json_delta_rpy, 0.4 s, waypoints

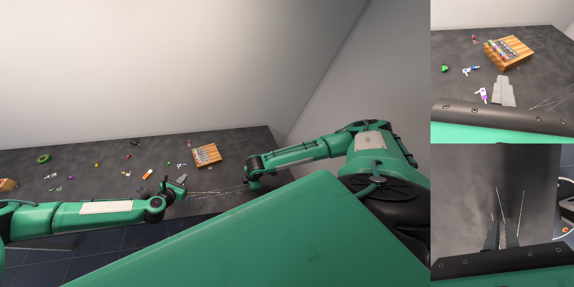R 330 -309 27, -2 -7 -100, -98 19 0, 11. L 460 -8 114, 65 -60 -47, -68 -73 0, 0. Base. Head -22 51. Camera 125 -30 754, 58 -23 -78, -38 -93 0

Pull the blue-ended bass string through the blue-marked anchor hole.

{"right": {"position": {"x": -3.2, "y": 5.5, "z": -14.6}, "rotation": {"roll": 0.1, "pitch": 0.1, "yaw": 2.8}}, "left": {"position": {"x": 0.0, "y": 0.1, "z": -0.1}}, "base": {"forward": 0.0, "left": 0.1, "turn_left": 0.0}}
